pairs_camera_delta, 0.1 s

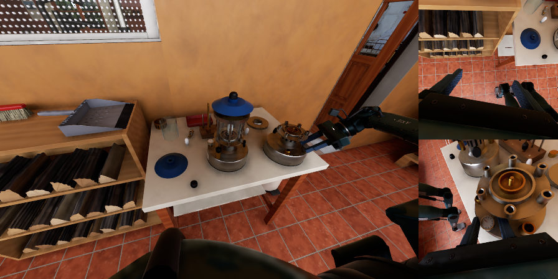R 408 27 587, -71 50 49, 8 -64 76, 39. L -437 83 213, 1 42 91, 100 2 -2, 110. Base. Camera 492, 0 -77 -64

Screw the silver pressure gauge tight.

R: position x=+0 y=+1 z=-1 rotation rx=-0.1 ry=-1.5 rz=-1.3 | L: position x=+0 y=+0 z=+0 | base forward=+0 left=+0 turn_left=+0.0
